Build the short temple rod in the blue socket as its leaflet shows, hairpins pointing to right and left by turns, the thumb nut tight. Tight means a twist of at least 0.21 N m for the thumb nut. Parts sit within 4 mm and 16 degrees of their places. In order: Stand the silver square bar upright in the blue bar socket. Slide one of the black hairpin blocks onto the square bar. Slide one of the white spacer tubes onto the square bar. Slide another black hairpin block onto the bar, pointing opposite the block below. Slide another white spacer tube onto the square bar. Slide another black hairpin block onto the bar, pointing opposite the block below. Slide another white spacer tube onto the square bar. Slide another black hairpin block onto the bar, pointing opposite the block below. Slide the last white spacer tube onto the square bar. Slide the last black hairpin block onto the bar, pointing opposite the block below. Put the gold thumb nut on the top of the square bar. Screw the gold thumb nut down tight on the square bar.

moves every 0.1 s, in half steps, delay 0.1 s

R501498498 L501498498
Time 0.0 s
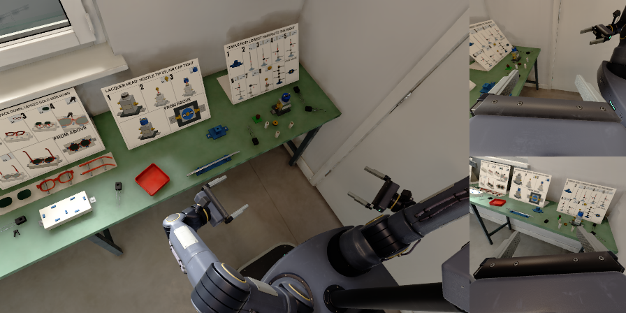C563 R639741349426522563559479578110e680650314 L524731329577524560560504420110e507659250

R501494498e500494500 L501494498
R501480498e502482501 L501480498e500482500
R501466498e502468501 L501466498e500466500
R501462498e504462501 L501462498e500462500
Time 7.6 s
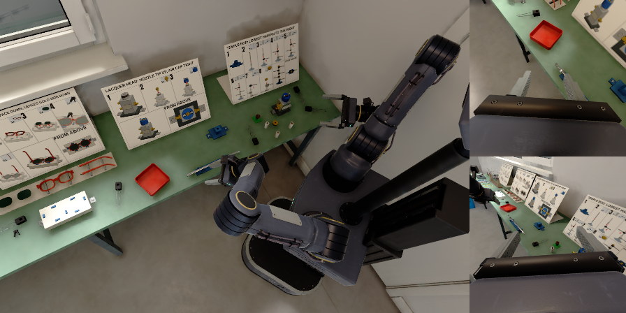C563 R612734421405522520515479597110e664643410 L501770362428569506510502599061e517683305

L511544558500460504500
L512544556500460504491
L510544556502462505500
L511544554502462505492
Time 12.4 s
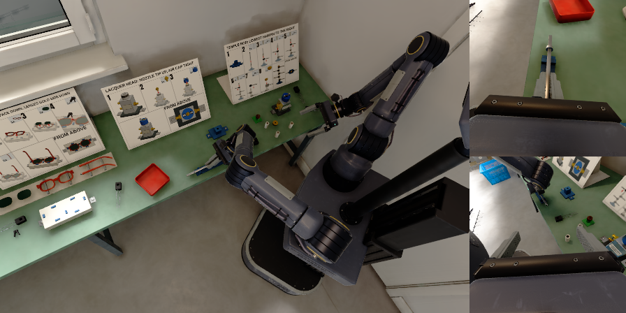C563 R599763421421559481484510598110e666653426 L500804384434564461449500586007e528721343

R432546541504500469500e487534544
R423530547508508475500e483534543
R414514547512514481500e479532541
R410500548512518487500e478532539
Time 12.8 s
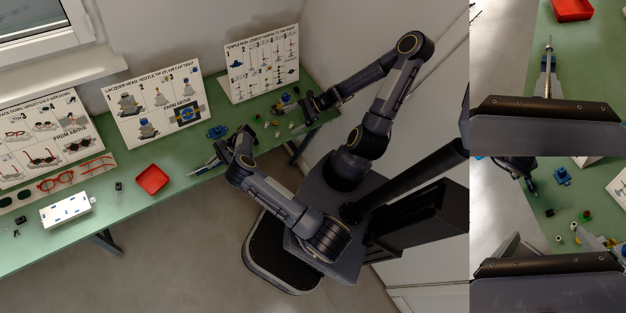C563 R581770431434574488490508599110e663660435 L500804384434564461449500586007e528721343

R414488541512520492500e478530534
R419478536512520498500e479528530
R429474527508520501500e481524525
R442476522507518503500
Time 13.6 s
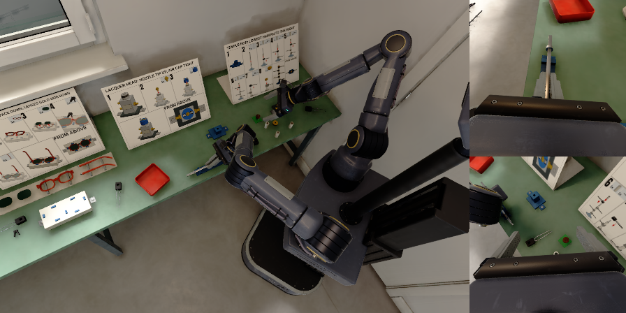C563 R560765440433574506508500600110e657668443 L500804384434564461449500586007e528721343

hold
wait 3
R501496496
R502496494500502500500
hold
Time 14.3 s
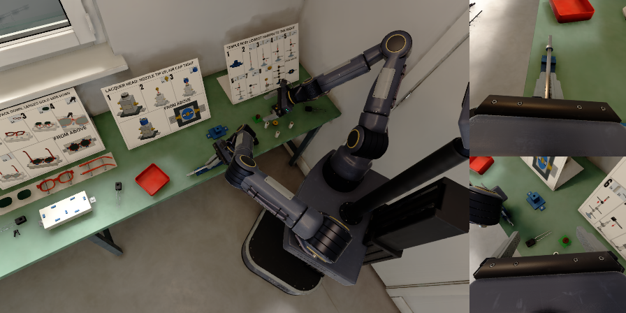C563 R560764440433574506509500600110e657668443 L500804384434564461449500586007e528721343

hold
hold
L499474497
L499450497501500498500
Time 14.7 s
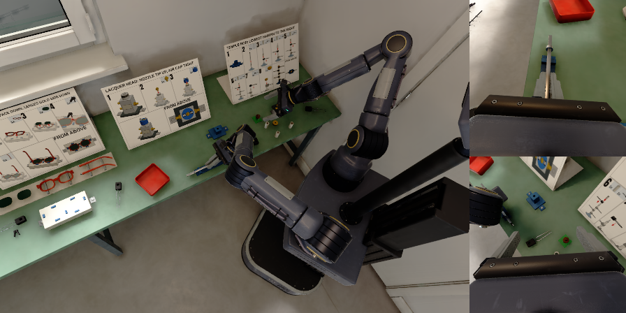C563 R560764440433574506509500600110e657668443 L499801384434564462449499586007e527720342

L499430502507496492500
L501430507516492487500
L501438513524488484500
L502454516527486481500
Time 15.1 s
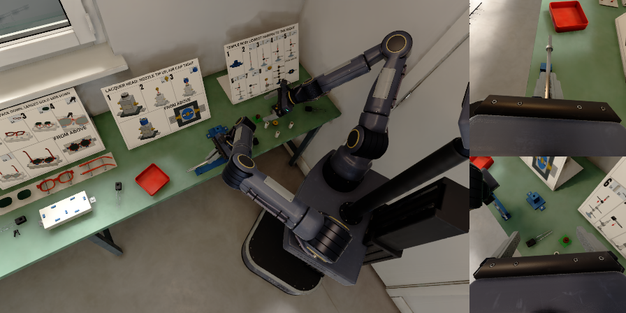C563 R560764440433574506509500600110e657668443 L500789385441573465445495583007e523710337

L502460516529486477500
L500460515529486475500
L501460518531486478500
L503460519531486478500
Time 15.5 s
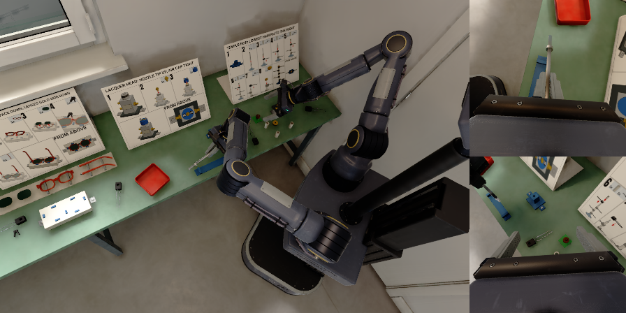C563 R560764440433574506509500600110e657668443 L500781389457587477436488576007e519705329

L503458519531486478500
L501458518531486478500
L501458518529486477500
L503458519529484475500
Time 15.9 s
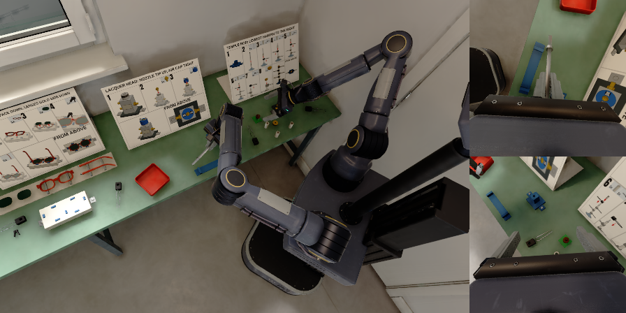C563 R560764440433574506509500600110e657668443 L500773394473596493426484566007e516703321

L503458519531486478500e484506464
L501454520531486478500
L501454520531486478500
L501454520531486476500
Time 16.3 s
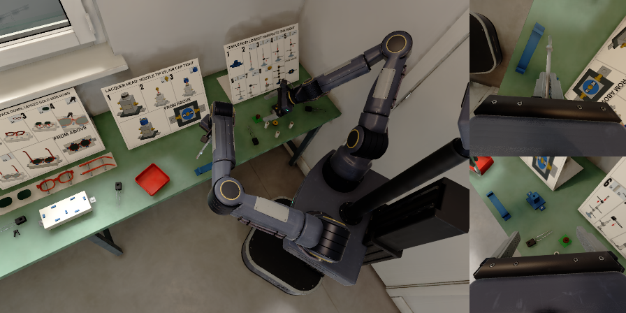C563 R560764440433574506509500600110e657668443 L500764398489599511417485554007e513703313

L503456520531486478500
L501454520531484478500
L503454520531486478500
L501452520531486476500
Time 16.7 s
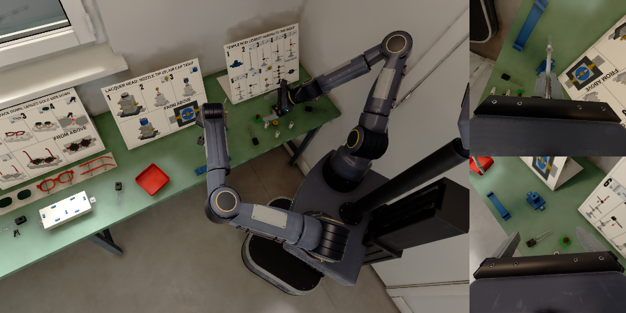C563 R560764440433574506509500600110e657668443 L501754403504594535409489541007e511705306

L501452520531486478500
L501450520531486478500
L501452518529486477500
L500456517528488479500e493530484
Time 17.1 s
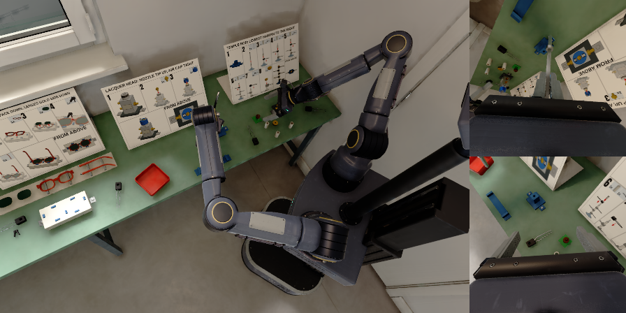C563 R560764440433574506509500600110e657668443 L501746407513585552405495531007e509708301

L498464514522490483500
L501474509515492489500
L503484503509496495500
L503494499
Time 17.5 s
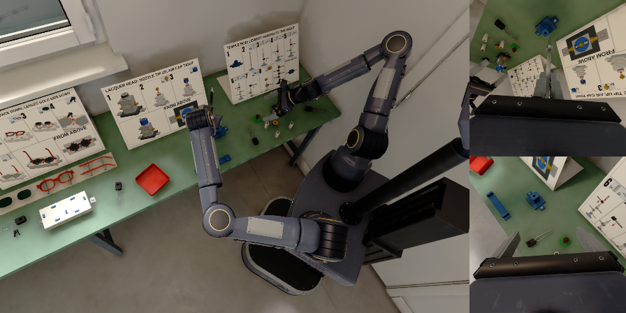C563 R560764440433574506509500600110e657668443 L500740410517577562403501525007e509712298

hold
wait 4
L503500497
hold
hold
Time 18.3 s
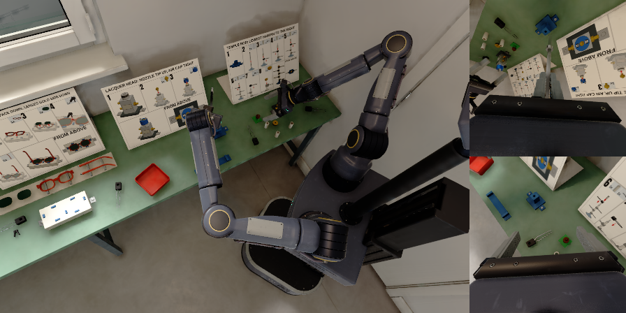C563 R560764440433574506509500600110e657668443 L500741410517577562403500526007e509712298

hold
B500502498
B501509491
B503519480
B505529469
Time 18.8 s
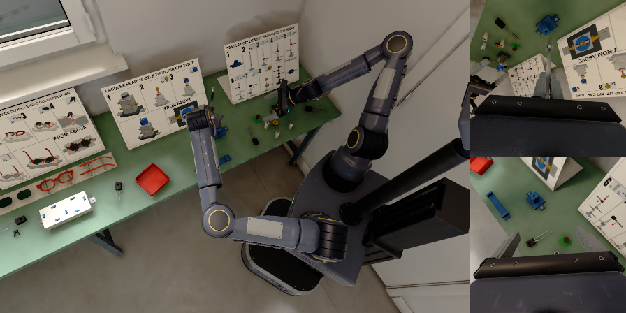C563 R561764439433574507511500599110e658668439 L501741410518577562404500527007e506712299

R498498495 B507538459
B508547450
B510555441
B511560435
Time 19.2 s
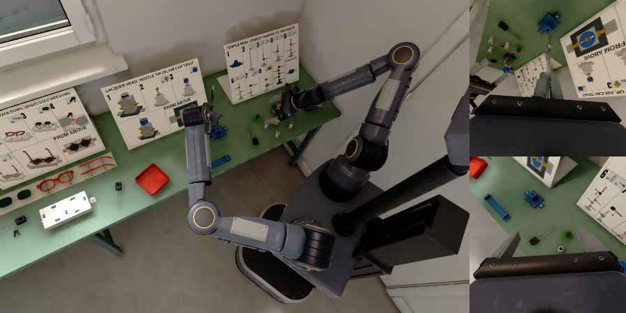C563 R564764434435574515523500597110e661668421 L501741413525577559408500539007e491712302

B513564430
B514568425
B515570424
B514571424
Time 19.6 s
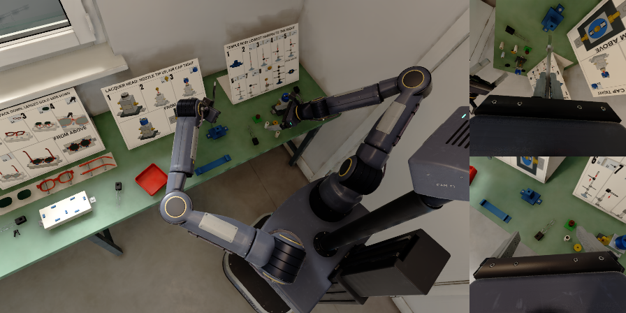C563 R569764425439574528543500590110e661668392 L503741417537577553418500557007e470712312

B514570425
L503496499 B514569425
B513564431
B511557438
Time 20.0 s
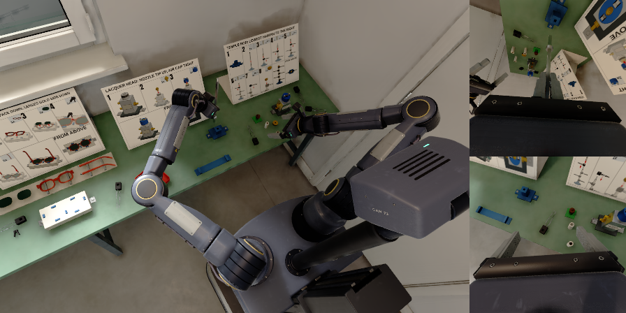C563 R572764415447574541561500579110e655668363 L505741421547577544432500573007e451712325

B510551444
B508544452
B506535462
B504526472
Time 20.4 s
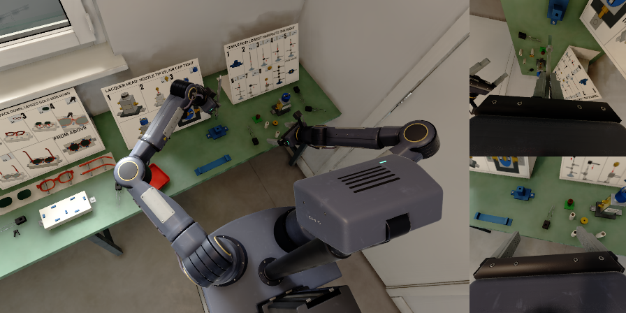C563 R572764408454574548572500569110e648668345 L507741424553577536444501583007e440712336

B502516483
hold
hold
hold
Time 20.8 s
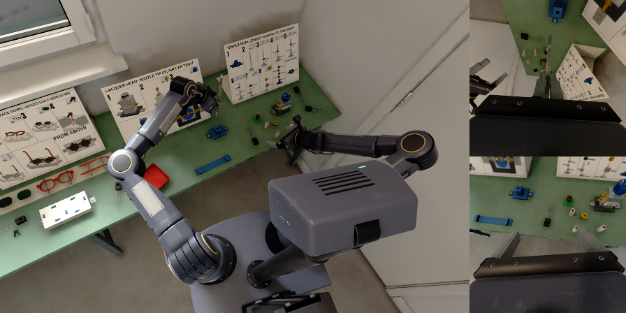C563 R572764406456574550575500566110e646668341 L508741425555577534447500585007e438712338

hold
hold
R480508501502502501494 L499520502
R460518503502504501484 L501544507
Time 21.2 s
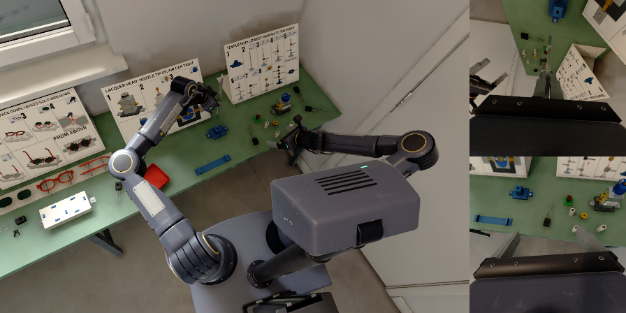C563 R572764406456574550575500566110e647670343 L508741425555577534447500585007e438712338

R439528508503506503500 L503572514500502500500
R422532512505508504472 L504588517
R413538512507510505500 L503594519500504500500
R407540512507510503481 L503590519
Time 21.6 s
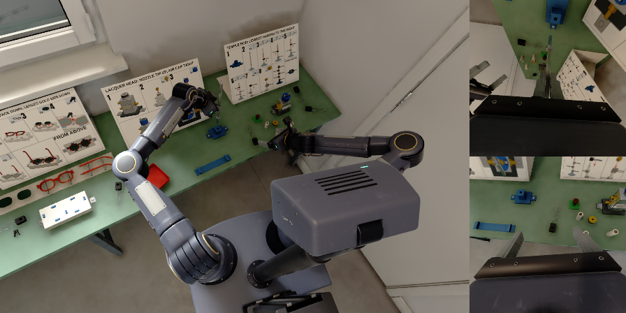C563 R559771408457572554578500563083e649693357 L509757428555577533448501585007e441721340

R407540512507510503500 L502570512502502501500
R407540512507510505488 L501548507
R408540510507510505500 L499522502
R409540511505510504490
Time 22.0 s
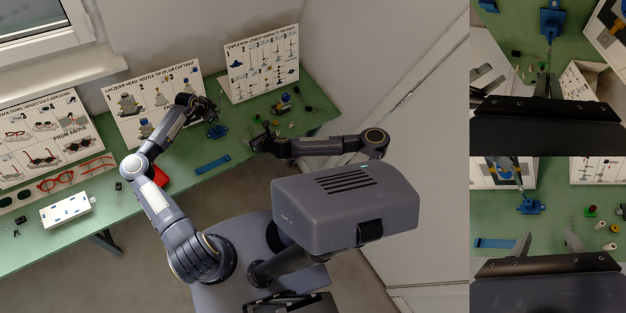C563 R540779411459568560582500557059e636715373 L510770431555577532449500586007e443727341

R412540510506510502500
R421536509506508502496
R439526506506506502500
R459516505503504503500
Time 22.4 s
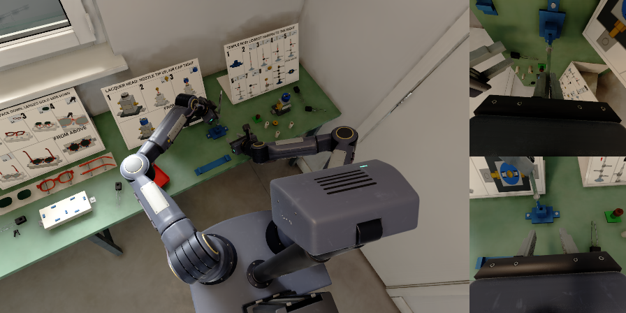C563 R523788414461565565586499552045e619728381 L510771431555577533449500586007e443727341

R480508503
L501498498
hold
hold
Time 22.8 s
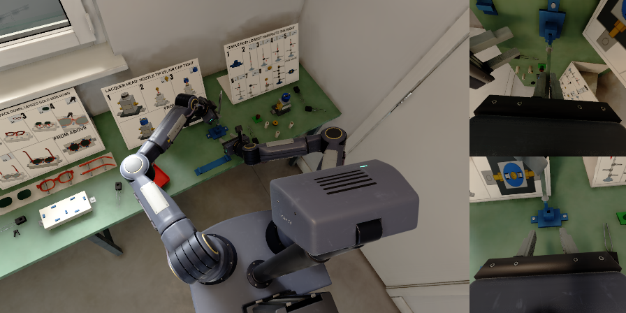C563 R519789414461564566586500551045e617730381 L510771431555577533449500586007e443727341

hold
hold
R503498499 L501496498
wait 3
L499500497503502493500e498522495
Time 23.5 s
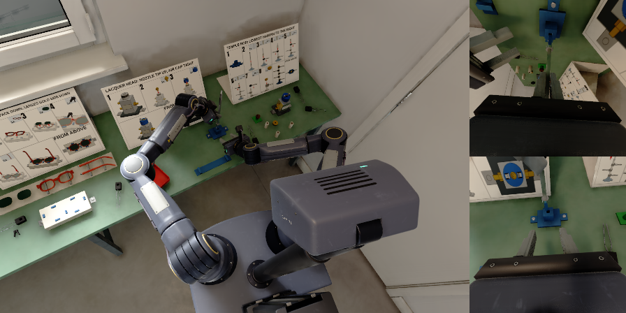C563 R519789414461564566586500551045e617730381 L510771431555577533449500586007e443727341

L499504497506502490500e494534489
L495506496507500488500
L497504497506500490500
R501498498 L499504497503500493500
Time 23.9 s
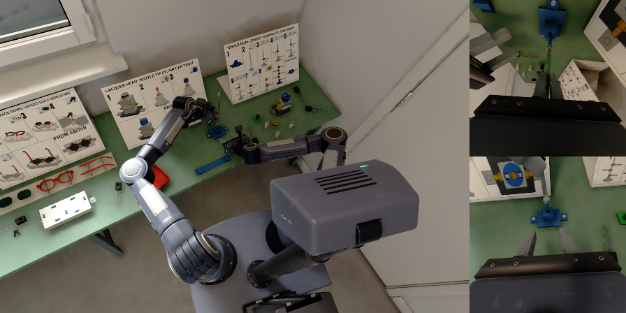C563 R519789414461564566586500551045e617730381 L509772431560572535450500586007e441733339

L501506498
L501508498
L499508497
hold
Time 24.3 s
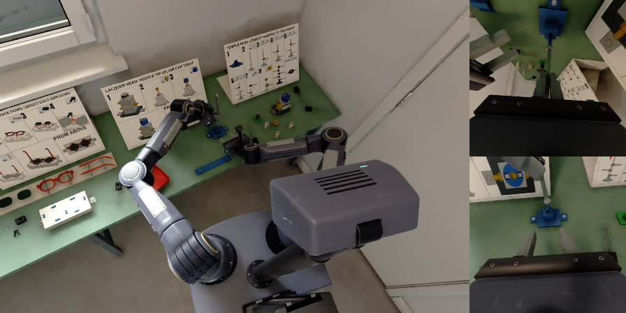C563 R519789414461564566586500551045e617730381 L509773431562570536450501587007e441735338

hold
hold
L501498498
L501490498
